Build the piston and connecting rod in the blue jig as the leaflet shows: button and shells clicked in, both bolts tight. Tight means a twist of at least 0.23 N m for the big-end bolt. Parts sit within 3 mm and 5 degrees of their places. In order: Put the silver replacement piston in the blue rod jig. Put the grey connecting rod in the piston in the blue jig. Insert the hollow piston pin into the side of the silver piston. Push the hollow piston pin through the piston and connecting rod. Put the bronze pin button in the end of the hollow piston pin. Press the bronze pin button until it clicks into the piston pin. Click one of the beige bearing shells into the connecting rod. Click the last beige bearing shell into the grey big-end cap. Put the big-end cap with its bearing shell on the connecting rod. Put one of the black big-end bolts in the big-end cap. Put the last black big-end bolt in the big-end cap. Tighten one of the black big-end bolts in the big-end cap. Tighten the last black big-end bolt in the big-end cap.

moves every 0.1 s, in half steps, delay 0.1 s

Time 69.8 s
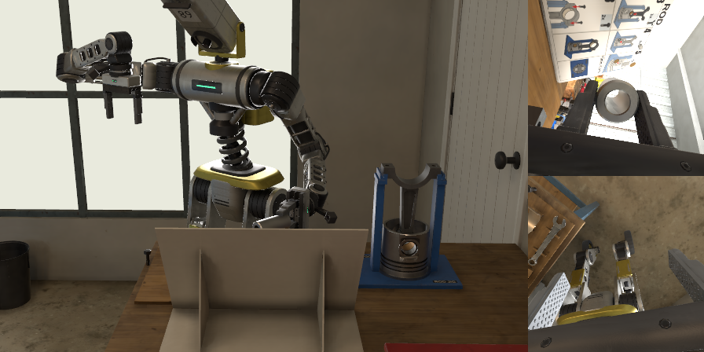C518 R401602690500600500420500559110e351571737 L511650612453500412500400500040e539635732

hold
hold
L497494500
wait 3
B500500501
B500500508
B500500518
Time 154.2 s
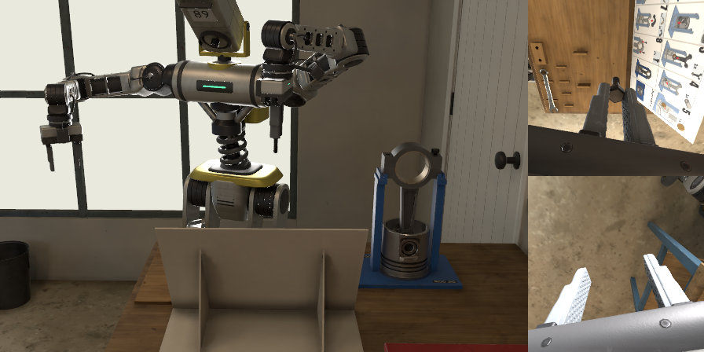C518 R356638686501600500590500543060e347591758 L510588586497600501477500403016e554545642

L503500500500498500500 B500500549
R502500499 L503500500 B500500560
L503500500 B500500567
B500500571
B500500571
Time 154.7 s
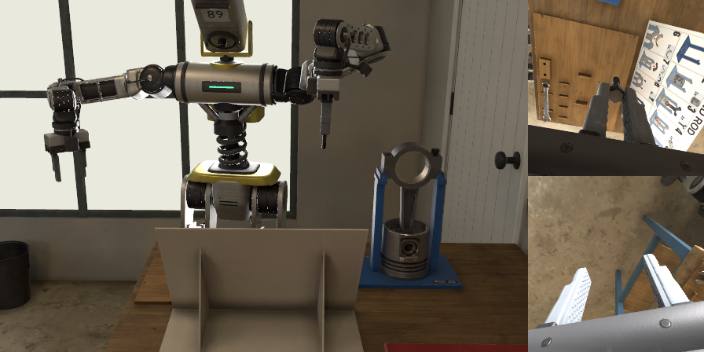C518 R369638661501600500579499561060e345591733 L540588597497600500499500400016e570545659

B500500567
B500500560
B500500551
B500500539
B500500525
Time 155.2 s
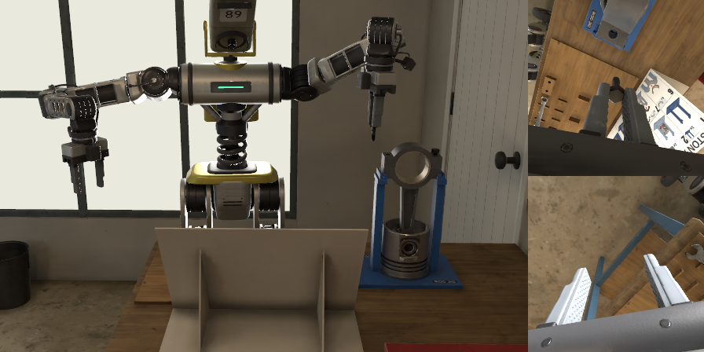C518 R388638638500600500563500578060e349592698 L571588617497600499523500403016e586545687

L497500500 B500500510
R497500500 L496500498
hold
hold
hold
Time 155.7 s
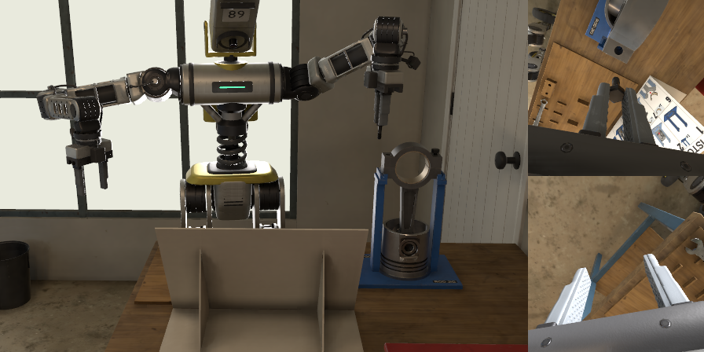C518 R390638636501600500561500579060e349591696 L572588618497600499525500403016e587545688

L512502505
L525506510
L530518513
L529528512
L517530507
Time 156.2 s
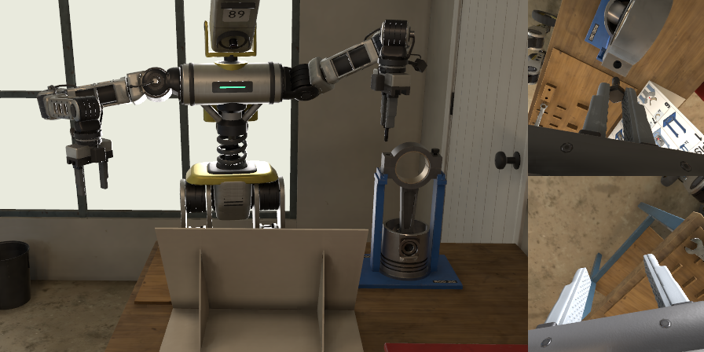C518 R390638636501600500561500579060e349591696 L577591620497600499525500403016e589547690

L505526503
hold
L500504500
hold
hold
L500504500
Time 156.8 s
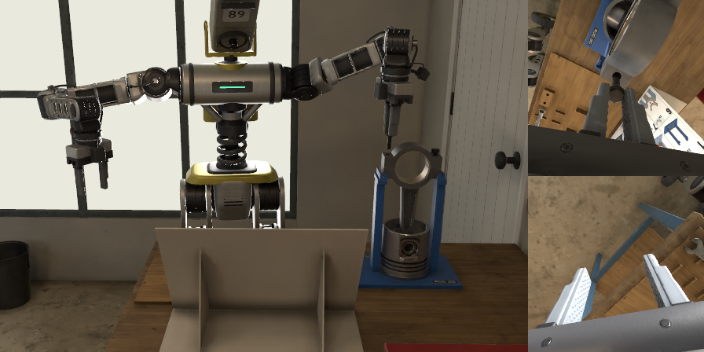C518 R390638636501600500561500579060e349591696 L579595621497600499525500403016e591549692

L499508498
L499514498500502497500
L499518498
L499524498
L500528500
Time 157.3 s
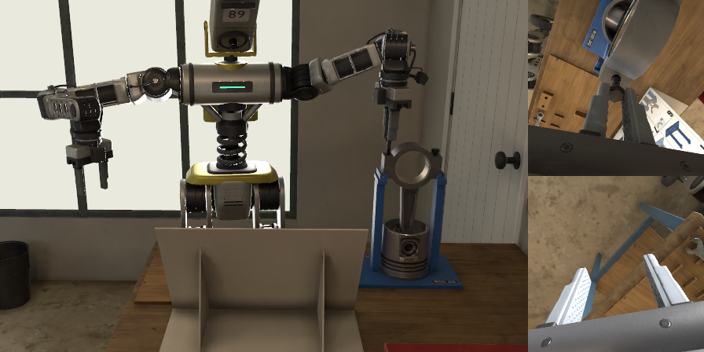C518 R390638636501600500561500579060e349591696 L578598620499600500524500403016e591550691

L500528500
L500524500e508518501
L500520500
L500516500
L500508500
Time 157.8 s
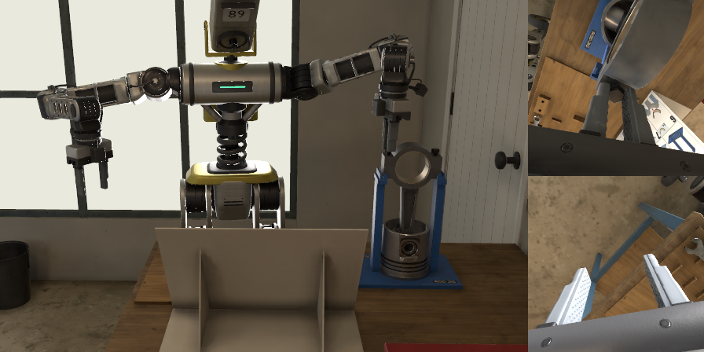C518 R390638636501600500561500579060e349591696 L578605620499600500524500403016e593554691

L502506499
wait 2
L502506499500514500500
L502506499500532500500
L502504499500550500500
L502504499500560500500
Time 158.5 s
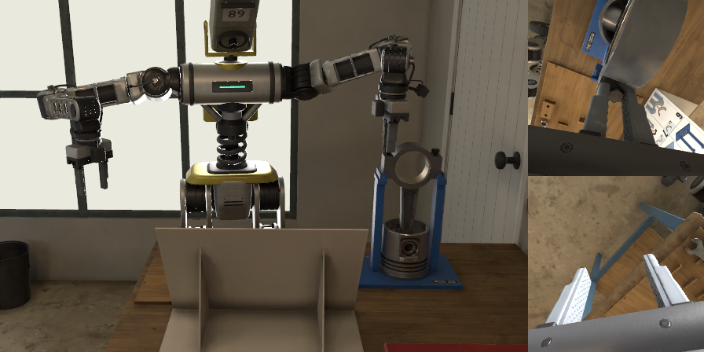C518 R390638637501600500561500579060e349591696 L578605620499600500513500401016e593555691

L502502499500550500500
L502502499500532500500
L502500499500516500500
hold
hold
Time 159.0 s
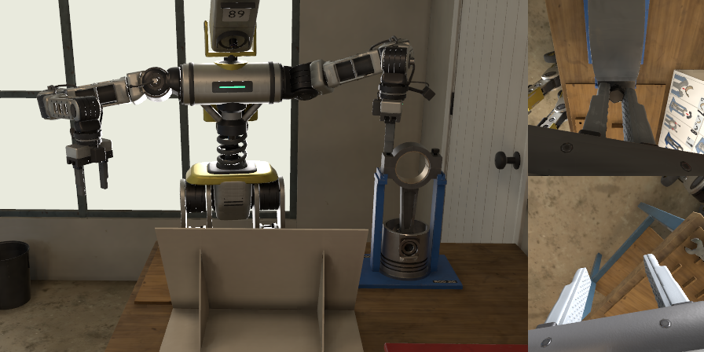C518 R390638637501600500561500579060e349591696 L578605620498600500476500403016e594556691

L502502499500500500515
L502502499500500500507
hold
hold
hold
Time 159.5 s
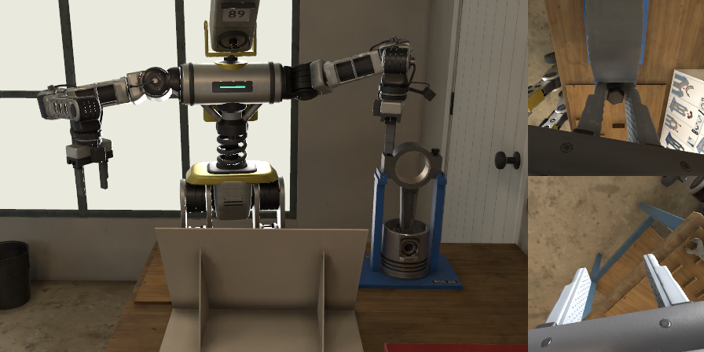C518 R390638636501600500561500579060e349591696 L578606620498600500476500403023e594556691

hold
L500488500
L500478500e494486500
L500482500
hold
L500500500
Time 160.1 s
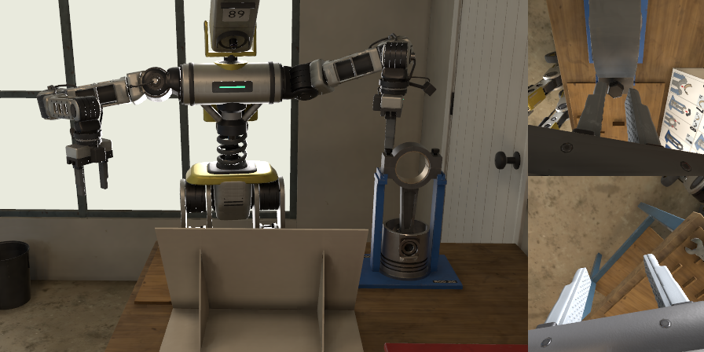C518 R390638636501600500561500579060e349591696 L578603620498600500476500403023e593554691

hold
L500498500
L508488501500498500500
L521476500499494498500
L545470500500488497500
L568474499502484499500
L584488499500482500500
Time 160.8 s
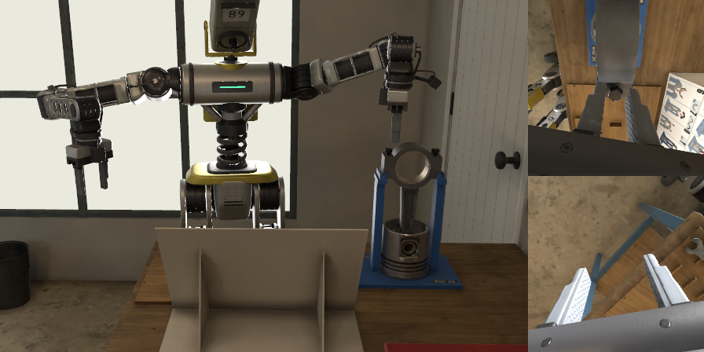C518 R390638636501600500561500579060e349591696 L583598620500600500480500402023e593553691

L587504499500482500500
L575516501500484500500e500506497
L558522500500488497500
L537520500500492497500
L520518499500494500500
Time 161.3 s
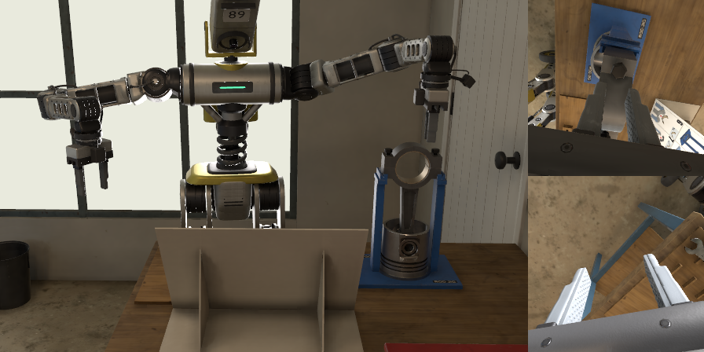C518 R390638636501600500561500579060e349591696 L604599620499600500495500400023e593555690

L510510499
hold
hold
hold
hold
L510502499499500498477
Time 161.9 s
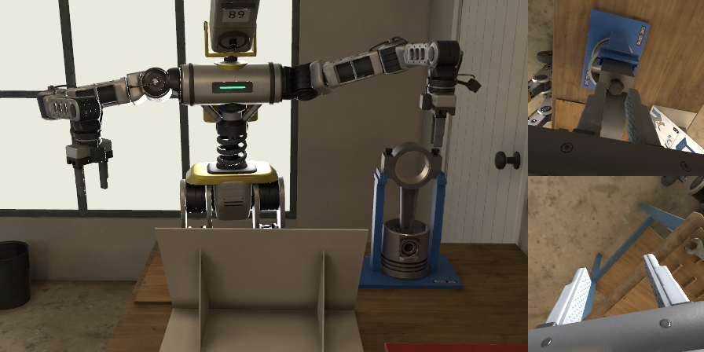C518 R390638636501600500561500579060e349591696 L607602620499600500498500400023e593557690

L521504500
L530510501501498504500
L531518499501498510500
L523532499499500511500
L510546499501500510500
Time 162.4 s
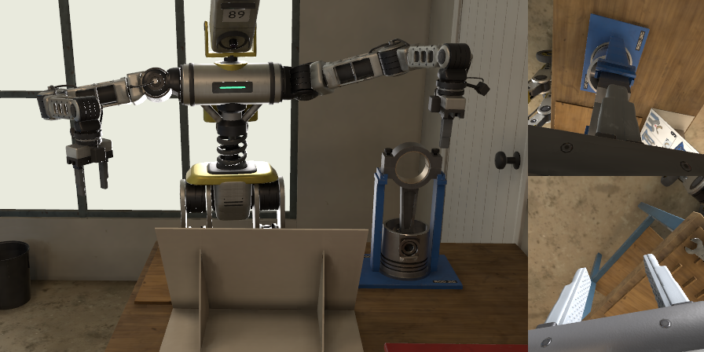C518 R390638636501600500561500579060e349591696 L612604620496600500499500400000e593559688

L501550502500500506500
L497546500
L492530499
L489512499
L490502501
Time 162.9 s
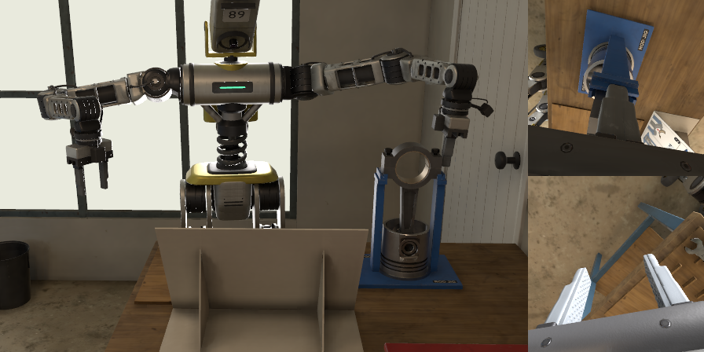C518 R390638636501600500561500579060e349591696 L613615620492600500499500400000e595564688

L490500501
L494498500
L499494498
L504478499
L507460499e489478488
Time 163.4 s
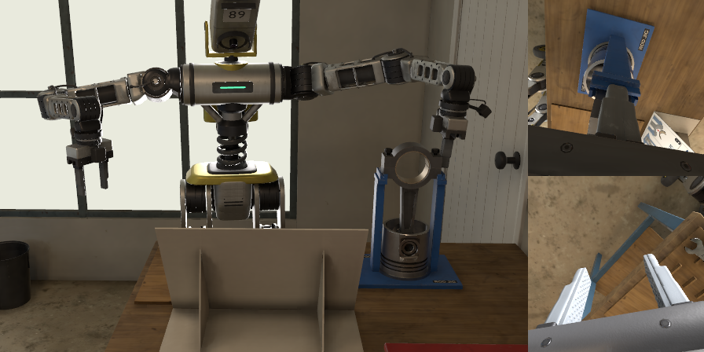C518 R390638636501600500561500579060e349591696 L612615620492600500499500400000e595564689

L503446500502500499500
L496440501500500494500
L483456499499500490500
L473476500499500487500
L472492501499500490500
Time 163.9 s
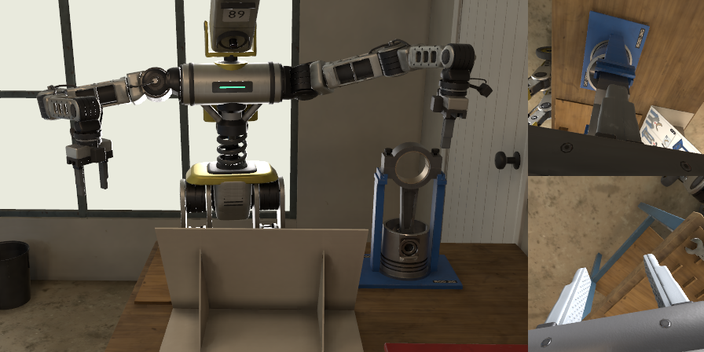C518 R390638636501600500561500579060e349591696 L611602620497600500499500400000e593557689

L477500501
L487502501
hold
hold
L500500500503480500500
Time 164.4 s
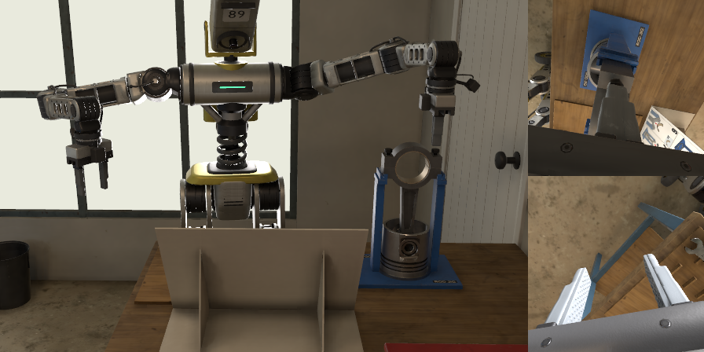C518 R390638636501600500561500579060e349591696 L607602620500600499499499400000e594557691

L498498501503456500500
L497500500501432502500
L499502498500414500500e497492500
L502504499500406500500
L500502500500406500500
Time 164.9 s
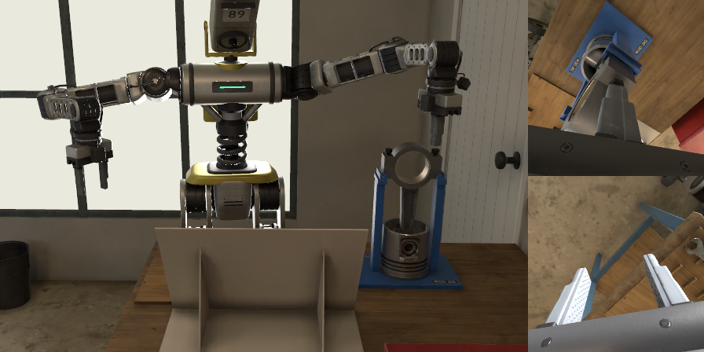C518 R390638636501600500561500579060e349591696 L606602620500600501545501411000e593556690

L501504502500404500500
L500506500502408499500e496494498
L500512500502424499500
L499514498500454500500
L501512502500520500500
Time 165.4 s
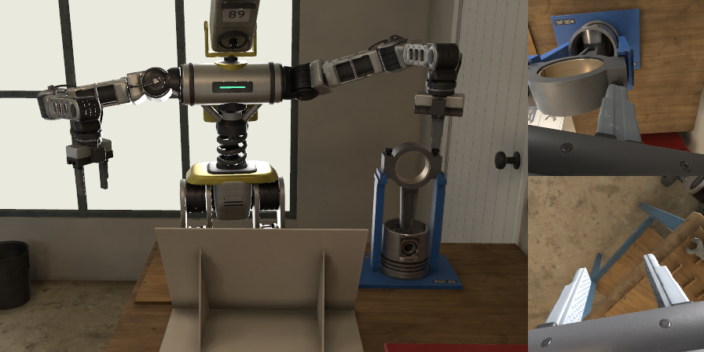C518 R390638636501600500561500579060e349591696 L606603620500600501597500474000e593555690

L501508502500584500500
L501508502500614500500e504506502
L500508500501620502500e501504502
L502508499501620502500e502508499
L502508499501622502500e501508502
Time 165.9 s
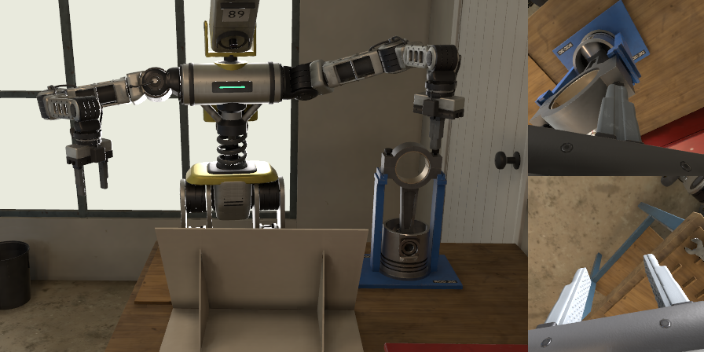C518 R390638637501600500561500579060e349591696 L606604620500600500560500420000e594556690

L502508499498622501500e503506500
L500508497498620501500e503506500
L500508497500620500500e503508497
L500508497501622502500e502510496
L499508496501622502500e500508497
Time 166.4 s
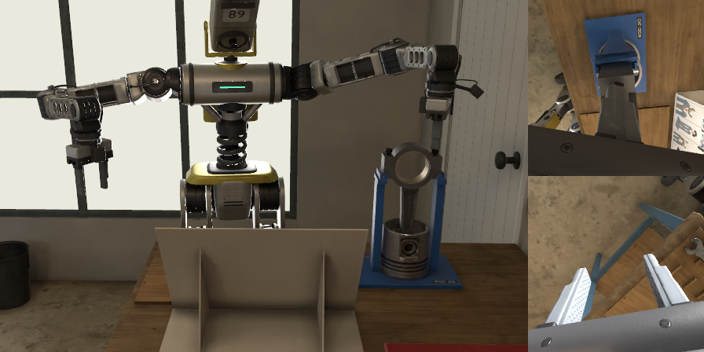C518 R390638637501600500561500579060e349591696 L607604620500600500445500417000e594558690

L499508496498620501500e503506500
L497508497498620501500e504508499
L497508497501622502500e500506497
L497508497501622502500e500506497
L497508497500622503500e502506499
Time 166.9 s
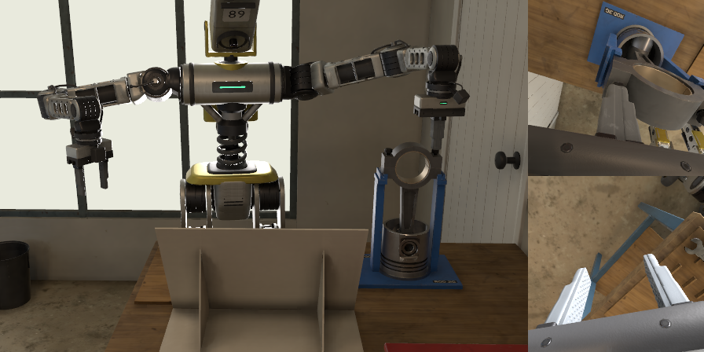C518 R390638637501600500561500579060e349591696 L607604620500600501400500502000e595559690

L496508498500622503500e503508500
L496508498500620500500e503508497
L496508498500620500500e502506499
L496508498501622502500e500504497
L494508500501622502500e502504499
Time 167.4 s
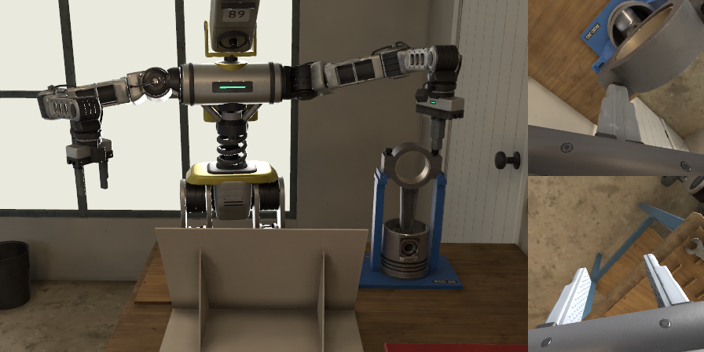C518 R390638637501600500561500579060e349591696 L607604620501600500457500590000e595560690

L494508500501622502500e502504499
L496508501501622502500
L496508501501620502500
L496508501501620502500
L497508503501614502500e502502499
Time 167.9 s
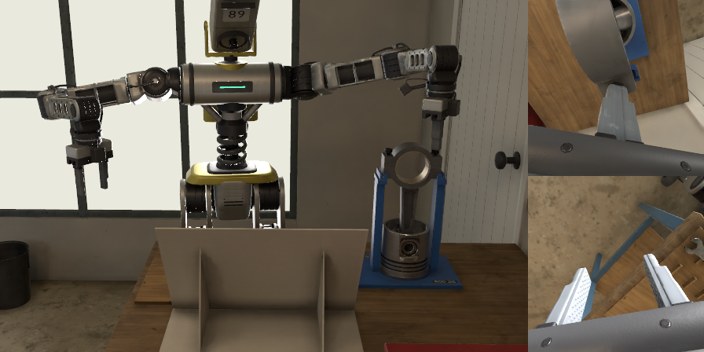C518 R390638636501600500561500579060e349591696 L607604620501600500562500578000e595561690

L498508501501572502500
L498508501501528502500
hold
hold
L498496501501476502500
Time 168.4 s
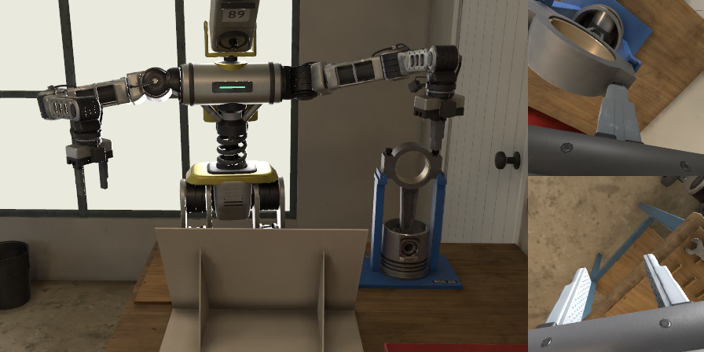C518 R390638637501600500561500579060e349591696 L607604620500600500594500535000e595562690

L498486501501448502500
L500486500500418500500
L498496501502394499500e499496498
L500502500502384499500
L500502500500384500500e498490501
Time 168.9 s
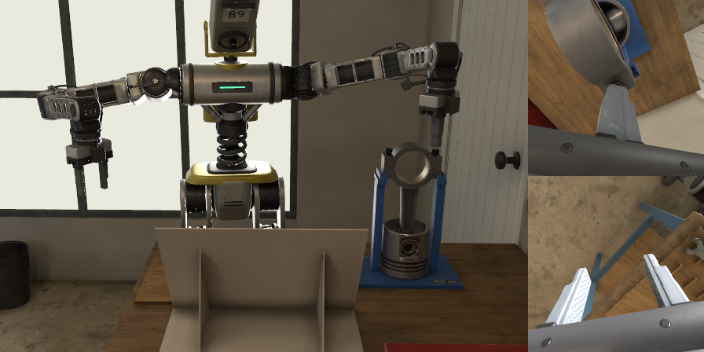C518 R390638636501600500561500579060e349591696 L606602620500600501559500581000e595561690

L500500500500382500500
L500498500500382500500
L500500500502382499500
L500502500502382499500e498496501
L500500500500382500500
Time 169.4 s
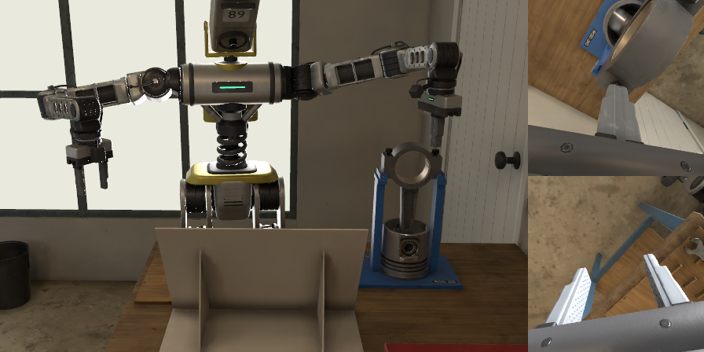C518 R390638636501600500561500579060e349591696 L607602620500600501454499589000e595560690

L500500500500382500500
L500502500500382500500e498494501
L500500500502384499500
L500498500502384499500
L500500500500382500500e498494501
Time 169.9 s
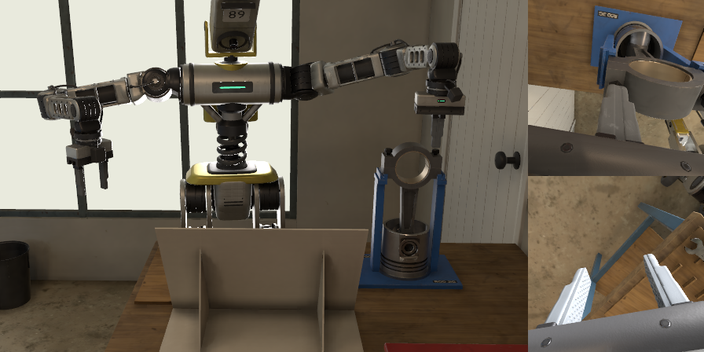C518 R390638636501600500561500579060e349591696 L606602620500600501401500488000e594559690

L500502500500382500500
L500500500500382500500
L500500500500382500500
L500500500500382500500e498492501
L500500500502382499500
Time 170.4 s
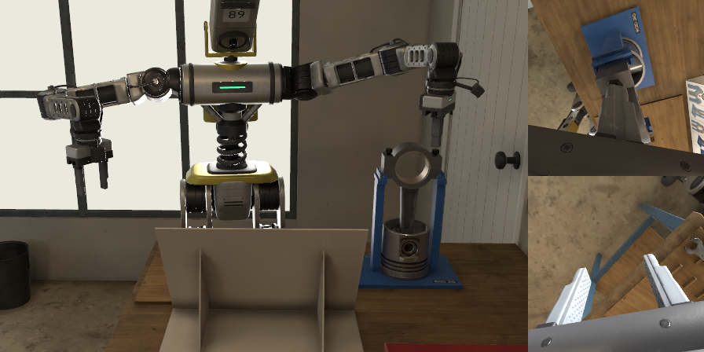C518 R390638636501600500561500579060e349591696 L606602620500600500457500410000e594558690

L500498500502382499500
L500502500500382500500e500496503
L500502500499382498500
L500502500500384500500e497492503
L500506500500388500500
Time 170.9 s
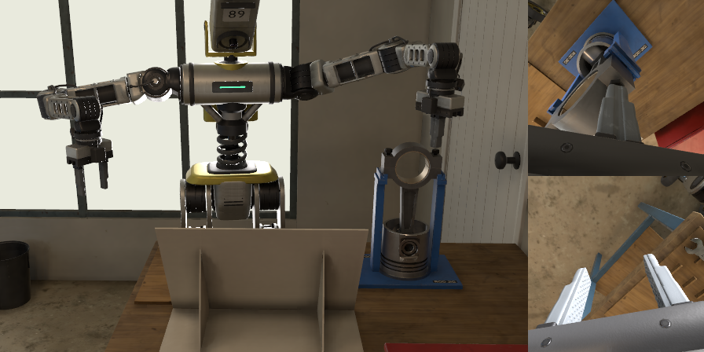C518 R390638636501600500561500579060e349591696 L606603620500600501562501422000e593556690

L500512500502406499500
L501518502502440499500
L501512502500514500500
L500510500500582500500e503504503
L500510500501614502500e501504502
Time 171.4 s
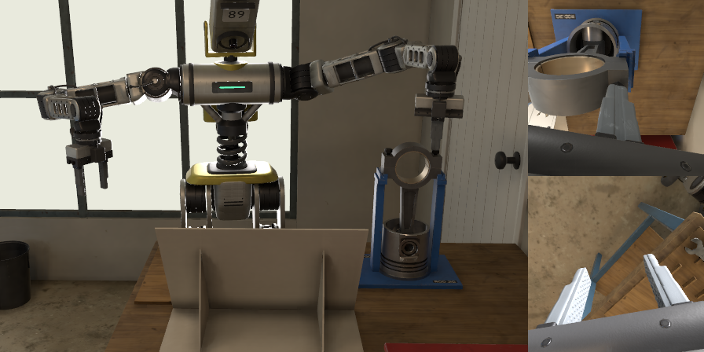C518 R390638637501600500561500579060e349591696 L606604620500600500595500469000e593556690

L500510500501620502500e503506500
L500510500501620502500e503508500
L502510499501622502500e502510499
L502510499501622502500e501508502
L500510497498620501500
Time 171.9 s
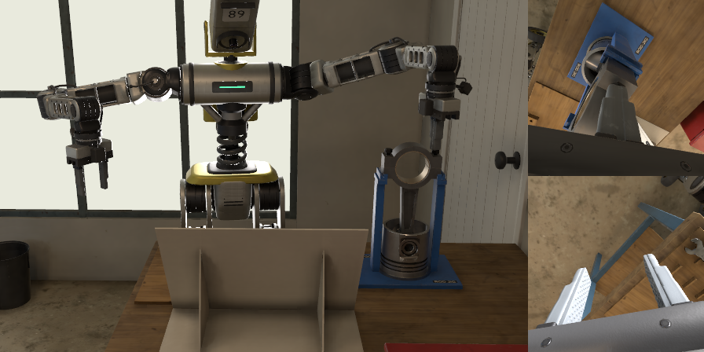C518 R390638637501600500561500579060e349591696 L606604620500600501518501402000e594557690

L500510497500620503500
L500510497501622502500
L499510496500622500500e502506499
L497510497498620501500e503502503
L497510497500620503500e502504499
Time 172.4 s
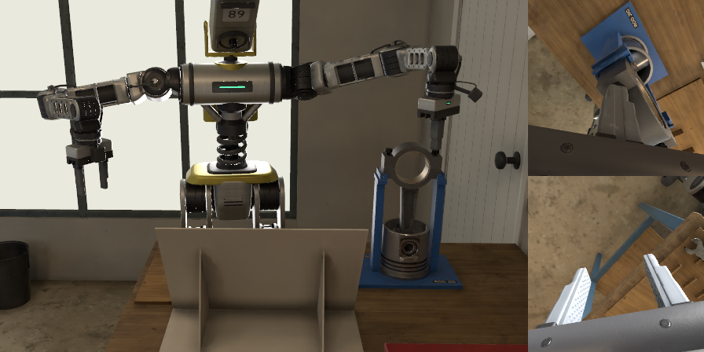C518 R390638637501600500561500579060e349591696 L607604620500600500419500441000e595559690

L497510497501622502500e502510499
L497510497500622500500e502506499
L497510497501622502500
L496510498501622502500
L496510498501622502500
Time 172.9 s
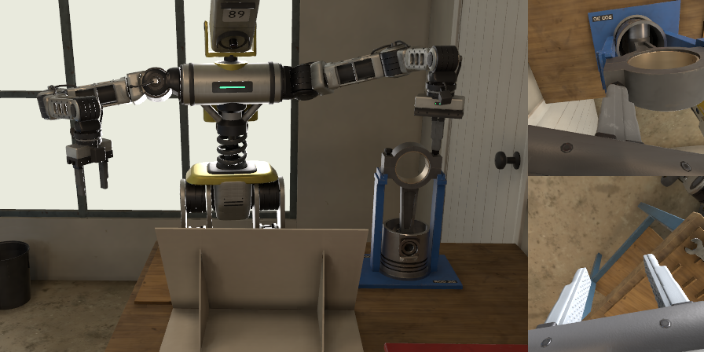C518 R390638637501600500561500579060e349591696 L607604620500600500411500546000e595560690

L496510498501622502500e500502497
L494510500501620502500
L494510500501620502500
L496510501501622502500
L496510501501622502500e503506500
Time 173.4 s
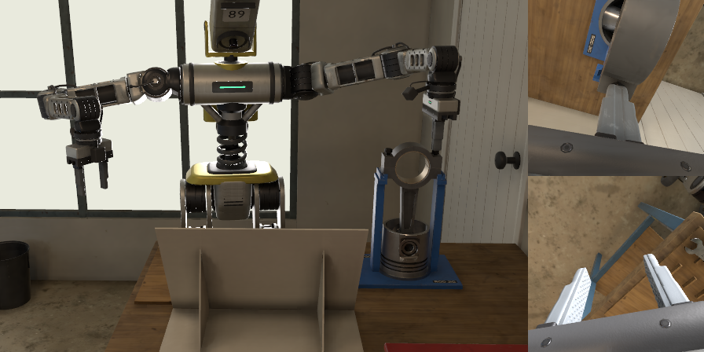C518 R390638636501600500561500579060e349591696 L607605620501600500502500600000e595561690

L496510501503622503500e500502500
L496510501503622503500e500504500
L497510503501612502500e503506503
L498510501501572502500
L498510501
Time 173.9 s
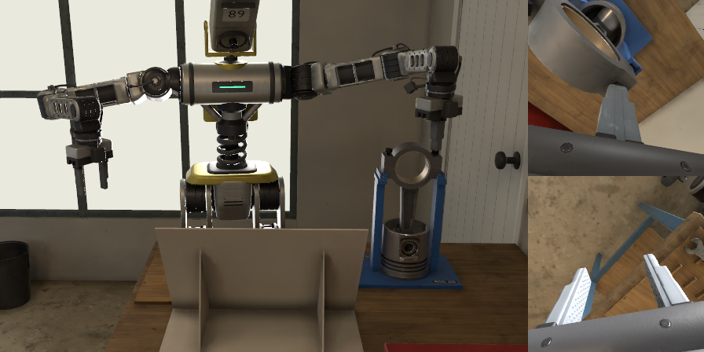C518 R390638637501600500561500579060e349591696 L607605620500600500590500544000e595562690

hold
hold
L498496501501478502500
L498486501501448502500
L498486501500418500500
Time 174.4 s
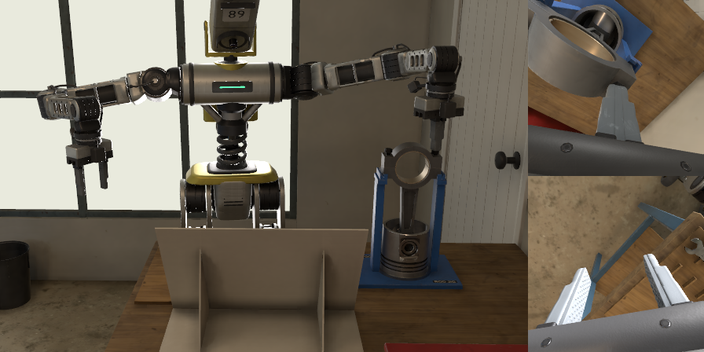C518 R390638636501600500561500579060e349591696 L607604620500600501592500540000e595562690

L498496501500396500500e498492501
L500502500500384500500
L502500499502382499500
L500500500502382499500
L500500500502382499500e497492500
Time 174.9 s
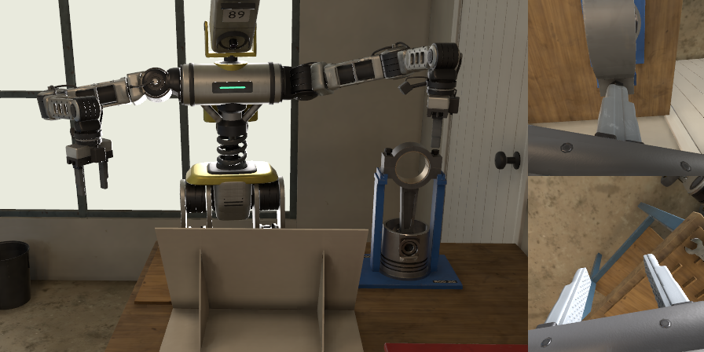C518 R390638636501600500561500579060e349591696 L607603620500600500521500598000e595561690

L500500500500382500500
L500500500500382500500
L500502500500382500500e500496503
L500500500500382500500
L500498500502382499500
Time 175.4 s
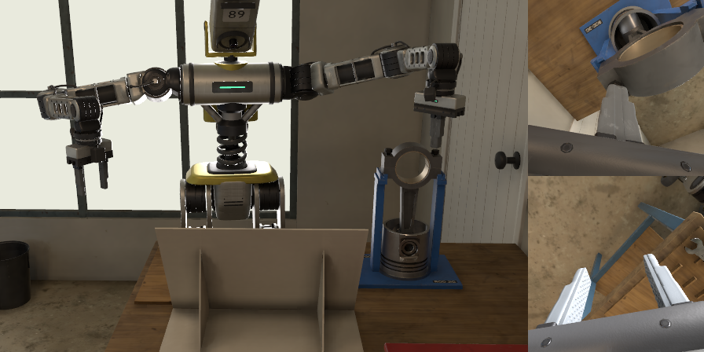C518 R390638636501600500561500579060e349591696 L607603620500600500421499562000e595560690

L500502500502382499500e497494500
L500502500500382500500
L500500500500382500500
L500500500500382500500e498494501
L500500500500382500500
